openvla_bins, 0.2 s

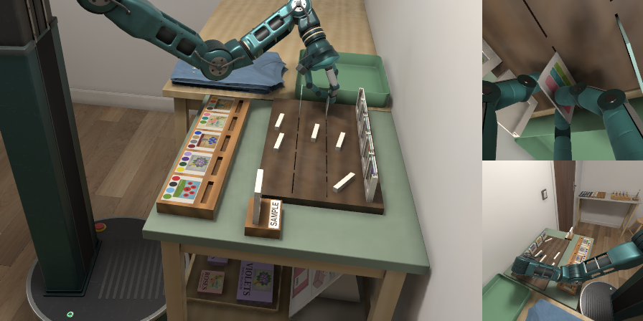R 238 -183 1317, 25 82 51, -35 -42 84, 20, tips 0 -28 152, 0 0 146, -24 14 153. Base. Camera 649, 3 -83 -56

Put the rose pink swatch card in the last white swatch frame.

128 124 125 128 128 128 38 128 128 128 128 128 128 129 127 129 128 128 128
